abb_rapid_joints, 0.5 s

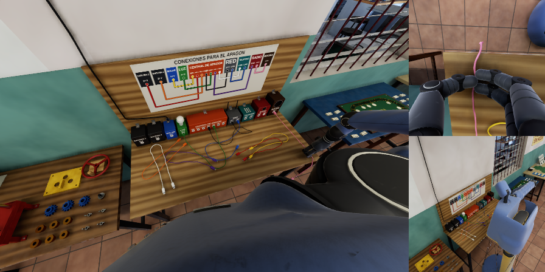R joints 71 99 -117 91 -43 2 -3, 303 -891 15, 1 1 -100, 9 100 1, 0, tips 0 -10 159, 15 6 160, -15 6 160. Torso joints 878. Base. Head -20 54. Camera 121 -37 884, 55 -19 -81, -34 -94 -1
MoveAbsJ [70.8,98.8,-117.1,91.0,-43.3,2.2,-2.5], vmax, fine, tool0;
g_MoveTo 0.0;
Set_thumb [0.0,-10.0,159.1];
Set_index [15.2,6.1,160.1];
Set_middle [-15.2,5.6,160.1];
Set_torso [878.4];
Set_base [0.0,0.0,0.0];
Set_head [-20.0,54.1];

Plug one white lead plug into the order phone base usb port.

MoveAbsJ [72.2,101.1,-107.5,93.3,-54.4,1.5,-3.3], vmax, fine, tool0;
Set_thumb [0.0,-2.9,154.6];
Set_index [15.2,0.9,157.2];
Set_middle [-15.2,0.0,156.7];
